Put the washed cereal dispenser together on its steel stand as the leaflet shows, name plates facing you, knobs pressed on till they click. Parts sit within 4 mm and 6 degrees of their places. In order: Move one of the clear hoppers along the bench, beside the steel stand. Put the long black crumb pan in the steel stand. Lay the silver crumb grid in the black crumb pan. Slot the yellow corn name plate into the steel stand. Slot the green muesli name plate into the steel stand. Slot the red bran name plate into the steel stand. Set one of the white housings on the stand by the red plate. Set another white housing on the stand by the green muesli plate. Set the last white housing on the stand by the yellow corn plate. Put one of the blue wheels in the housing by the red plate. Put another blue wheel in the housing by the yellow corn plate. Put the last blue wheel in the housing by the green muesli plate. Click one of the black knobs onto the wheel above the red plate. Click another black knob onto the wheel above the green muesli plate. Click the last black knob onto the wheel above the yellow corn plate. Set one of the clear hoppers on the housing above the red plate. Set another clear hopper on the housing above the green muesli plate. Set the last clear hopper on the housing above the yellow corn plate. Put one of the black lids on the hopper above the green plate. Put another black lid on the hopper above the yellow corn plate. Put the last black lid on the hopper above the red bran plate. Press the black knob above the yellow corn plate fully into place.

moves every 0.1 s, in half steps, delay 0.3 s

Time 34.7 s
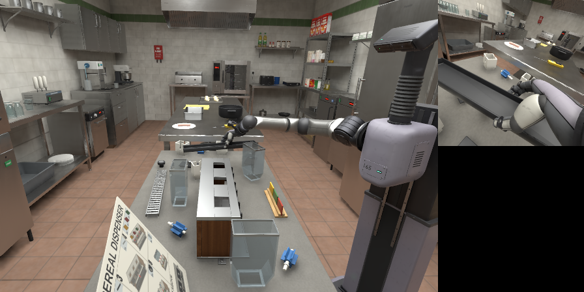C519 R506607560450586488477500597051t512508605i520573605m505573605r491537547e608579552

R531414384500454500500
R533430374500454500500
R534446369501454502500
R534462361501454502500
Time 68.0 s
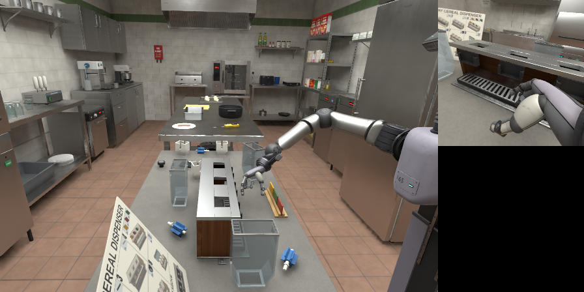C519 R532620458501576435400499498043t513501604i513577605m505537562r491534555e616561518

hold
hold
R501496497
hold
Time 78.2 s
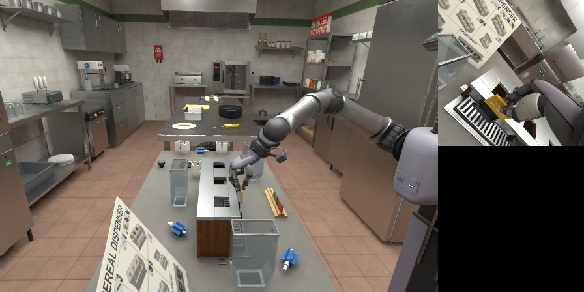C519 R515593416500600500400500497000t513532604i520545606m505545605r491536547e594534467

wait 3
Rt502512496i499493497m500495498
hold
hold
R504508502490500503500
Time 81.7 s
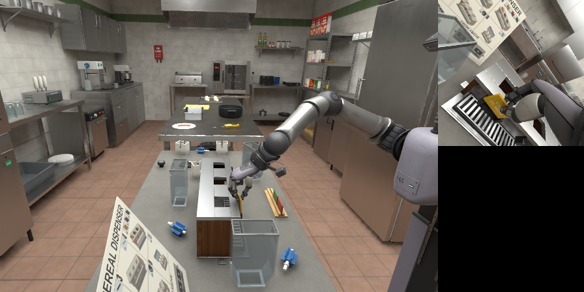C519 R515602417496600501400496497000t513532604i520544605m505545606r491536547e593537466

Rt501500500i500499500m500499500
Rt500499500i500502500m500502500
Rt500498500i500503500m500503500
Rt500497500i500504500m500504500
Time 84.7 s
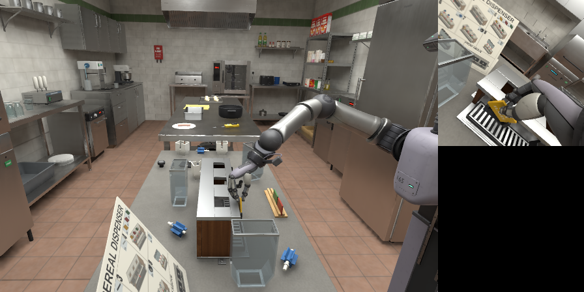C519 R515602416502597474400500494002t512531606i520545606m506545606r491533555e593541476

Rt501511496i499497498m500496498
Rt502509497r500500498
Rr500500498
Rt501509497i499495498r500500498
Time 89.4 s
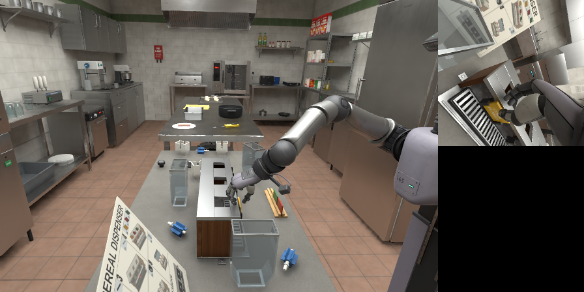C519 R515603412495596528400496496015t512526604i520554605m506554605r491534554e593538451

R524460530497500499500e513464546
R543460558495500499500
R563470588490500499500
R576478606487500498500
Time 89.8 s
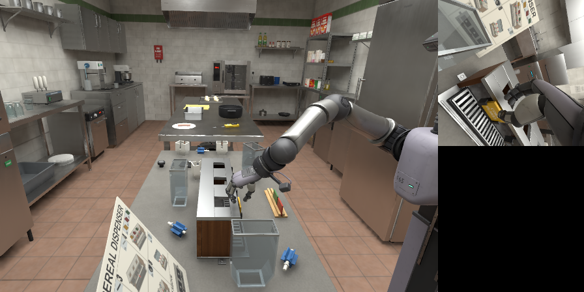C519 R515600413495596528400496496021t512522605i520556605m506556605r491534555e593537451

R584488615485500497500e557444636
R588496618484500496500e563460639
R589504619484500496500e569476640
R588512618485500495500e574490637
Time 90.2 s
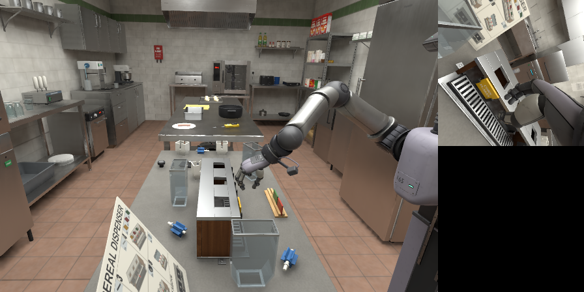C519 R524596426495597524400496496022t512522604i520557605m506557605r491534555e598528465

R585524617486500496500e577506634
R584536615486498496500e578524628
R581550610486498496500e579540623
R578564605486500496500e579556618
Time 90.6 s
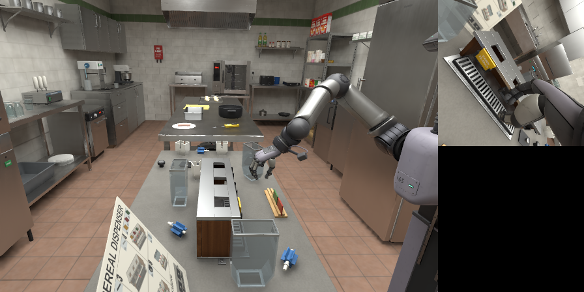C519 R537597445497599515400497496022t512522604i520557605m506557605r491534555e608523487

R573576596485500495500
R568584588486500496500
R553580566489500497500
R538570545492500498500
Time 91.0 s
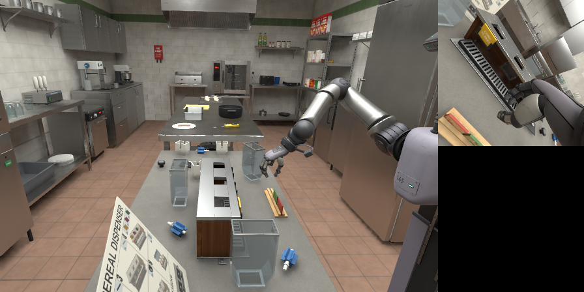C519 R550604462498600507400498496022t512522604i520557605m506557605r491534555e621527507

R523562523
R511556510
R504544502
R500528500
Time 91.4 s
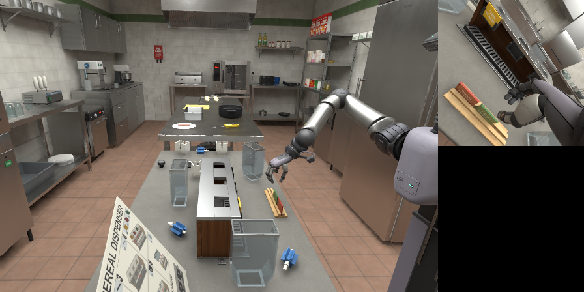C519 R558617473499600501400499496022t512522604i520557605m506557605r491534555e630539520

hold
hold
hold
hold
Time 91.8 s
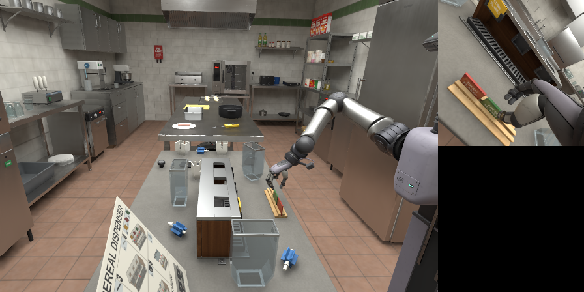C519 R559623474500600500400500496022t512522604i520557605m506557605r491534555e630543521

R501500497
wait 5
R499500498
hold
hold
hold
hold
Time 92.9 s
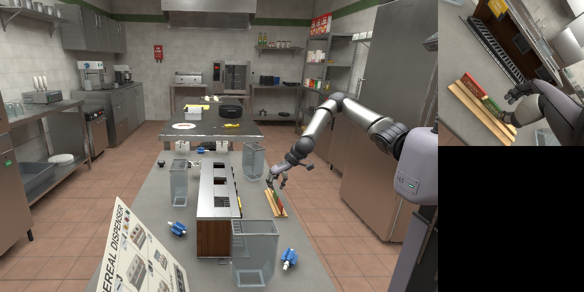C519 R559624474500600500400500496022t512522604i520557605m506557605r491534555e629543521

R499510498
R498522497500498500500
R498530497
R498532497
R499526498
R500520500
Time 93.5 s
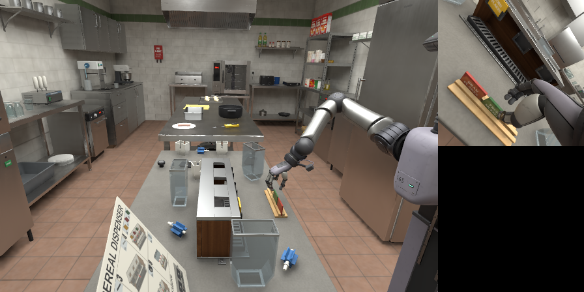C519 R559625474500600500400500496022t512522604i520557605m506557605r491534555e628544521

hold
hold
R501500497
hold
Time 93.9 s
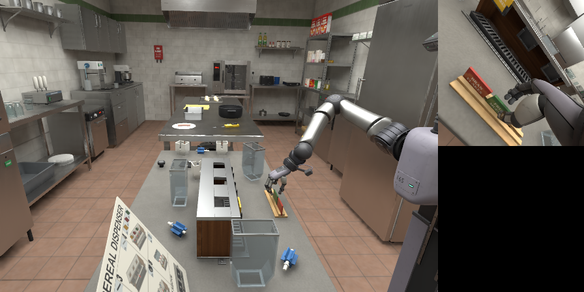C519 R558630474500600500400500495022t512522604i520557605m506557605r491534555e626546521

hold
Rt501505500i500496500m500495500
Rt501506500
Ri500496500m500495500
Rt500505500i500495500m500494500
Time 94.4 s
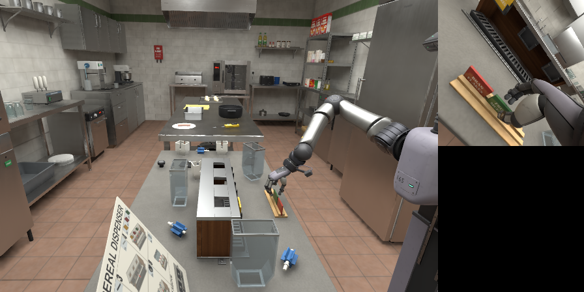C519 R558631474500600500400500495022t512522604i520557605m506556605r491534555e626546521

Rt500504500m500494500
Rt500504500i500495500m500494500
Rt500505500i500495500m500494500
Rt500505500i500495500
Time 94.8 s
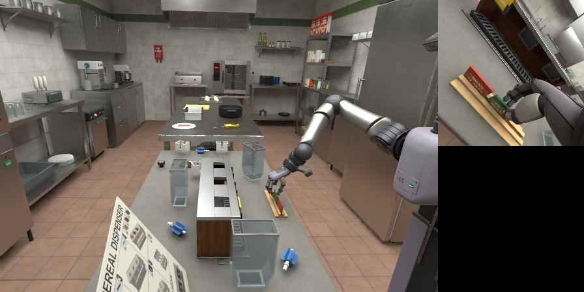C519 R558631474500600500400500495009t513528605i520551605m506549606r491534555e626546521

Rt500500499i500495500m500499499
Rt500505498i500499499m499496498
Rt501511496i499497498m499494497r500500499
Rt501516495i498496498m499493497r500500498
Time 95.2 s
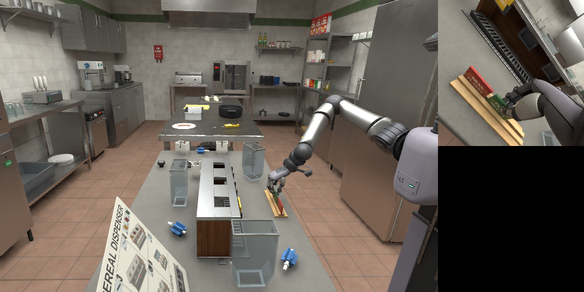C519 R558631474500600500400500495002t513531605i520546606m506545607r491534555e626546521

Rm499493496
Ri499495498m499492496r500500498
Rt501513495r500500498
Rr500500498
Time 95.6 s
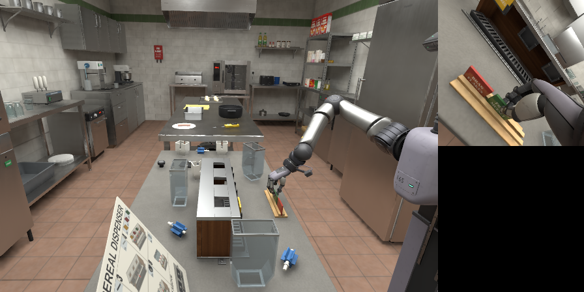C519 R558631474500600500400500495001t513532605i520545605m505544606r491534554e626546521

hold
Rr500500498
hold
R502486499
R502464499r500501498
R491434501
R475408505
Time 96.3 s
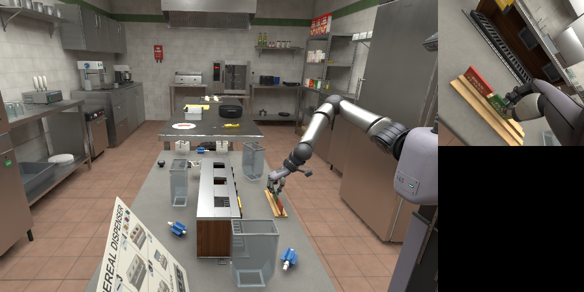C519 R558631474500600500400500495000t513532604i520545605m505545606r491534550e626546521

R452396512
R427392518r500501499e497444472
R407398523e479452464
R391406527e465464460
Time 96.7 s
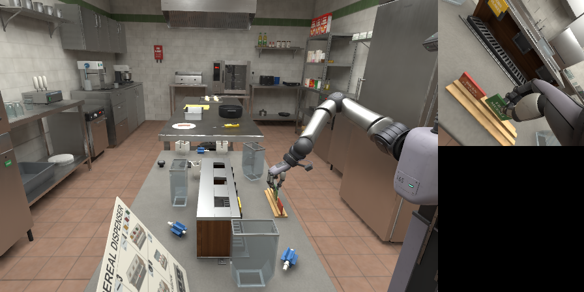C519 R557623474500600500400500495000t513532604i520546605m505544606r491535548e629542520

R385412529e453478460
R381416531e446492460
R380418529498502501500e438502458
R379418532e433510454
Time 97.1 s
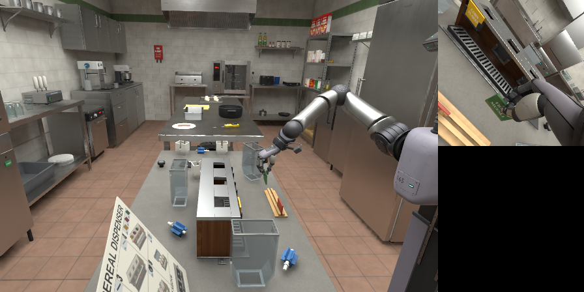C519 R546609477500600500400500495000t513532604i520546605m505544606r491536547e627534515

R394428525e436514454
R419444520e447516462
R447464513
R471484506
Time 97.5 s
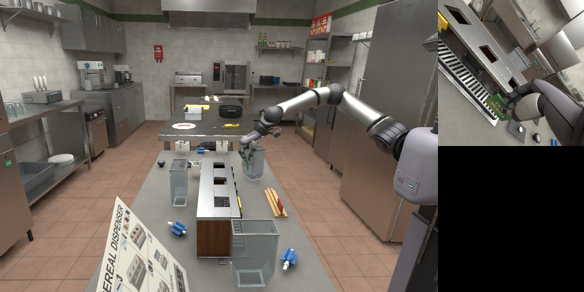C519 R525594483501600500400501496000t513532604i520546605m505544606r491536547e617533509

R486506504501500502500
R495528499
R500538500
R502532499
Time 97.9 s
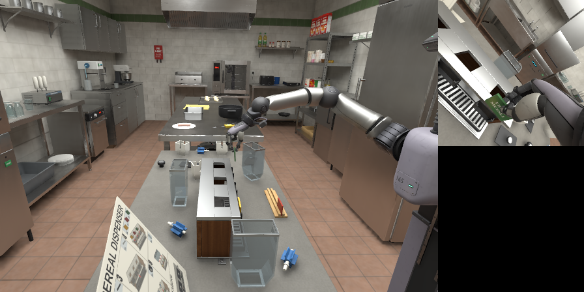C519 R514588486501600499400501496000t513532604i520546605m505544606r491536547e610536503

R502518499
Ri498494497
hold
hold
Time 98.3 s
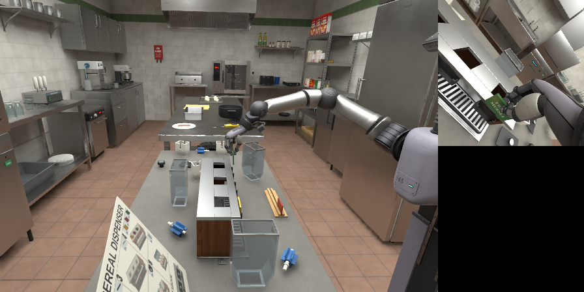C519 R513592486500600500400500496000t513532604i520546605m505544606r491536547e609537503

hold
hold
R504510500495492508500
R506522503490486515500
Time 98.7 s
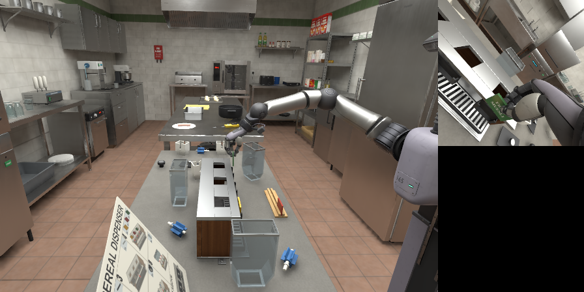C519 R513593486500600500400500496000t513532604i519546605m505544606r491536547e609537503

R505530504489486513500
R500530504492492510500
R497522499493496504500
R495516496
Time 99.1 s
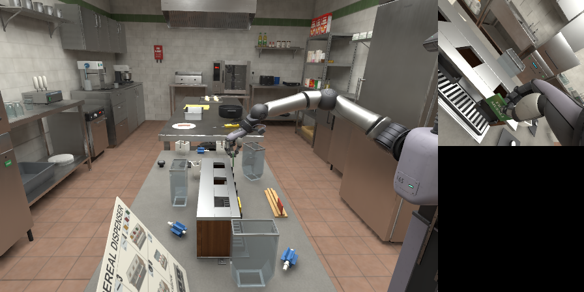C519 R513595486497600498400497493000t513532604i519546605m505544606r491536547e610539505

R496512498t500513495
R500510500
R501508502
R503506501
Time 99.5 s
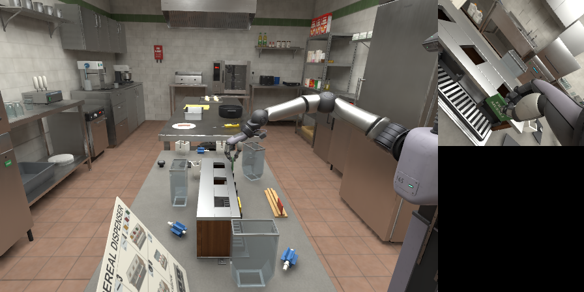C519 R513599486494600493401493489000t513532604i519546605m505544606r491536547e610542507

R502506499504500500500
R501506497507500500500
R503510494512500500500
R504512491513500502500
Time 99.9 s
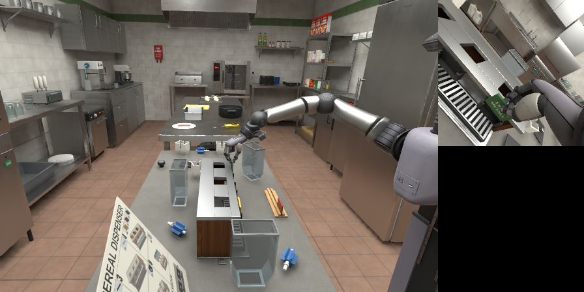C519 R513601487493600493401493489000t512532604i519546605m505544606r491536547e610543508

R504508491510500501500
R503504494
hold
hold
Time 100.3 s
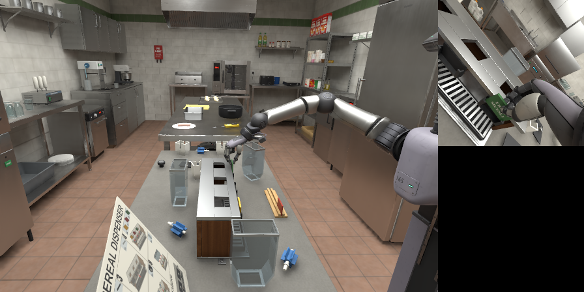C519 R513602487493600497401493489000t512532604i519546605m505544606r491536547e609542506

hold
Rt500507498i500497499m500496498
Rt500501500i500500501m500500501
Rt500499500i500502500m500502500
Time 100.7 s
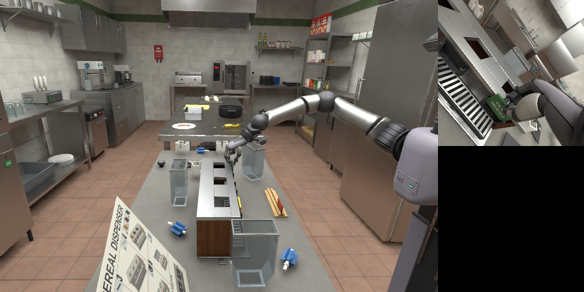C519 R513603486493600500401493489000t512532604i519546605m505544606r491536547e609541505

Rt500498500i500503500m500503500
Rt500497499i500504499m500505499
Rt500494499i500506500m500510500r500499502
Rt500496500i500504500m500510500r500499504
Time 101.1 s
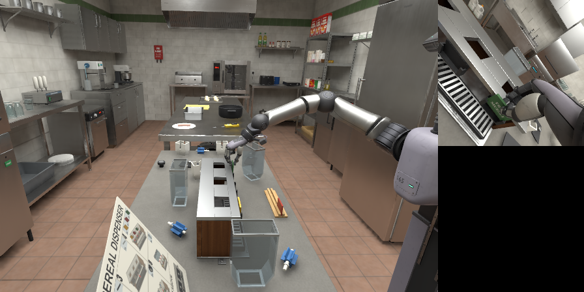C519 R513603486493600500401493489003t512530605i519547605m505545606r491536547e609541505

Rm500508500r500499504
Ri501501500m500502500r500499505
Rm500499500r500499504
Rm500498500r500499503
